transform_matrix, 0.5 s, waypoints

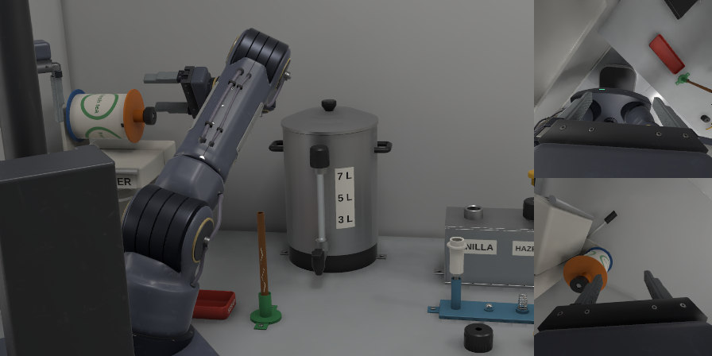R 614 -376 384, 62 78 0, -45 36 82, 75. L 305 -51 434, 0 0 -100, 0 -100 0, 110. Base. Camera -1088 158 732, 87 -40 -29, -43 -90 -5
right matrix: -0.642 -0.451 0.620 0.614 0.508 0.356 0.784 -0.376 -0.574 0.819 0.001 0.384; gripper: 0.075
left matrix: 1.000 0.000 -0.002 0.305 0.000 -1.000 0.002 -0.051 -0.002 -0.002 -1.000 0.434; gripper: 0.110
base: 0.000 0.000 0.000

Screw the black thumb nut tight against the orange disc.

done
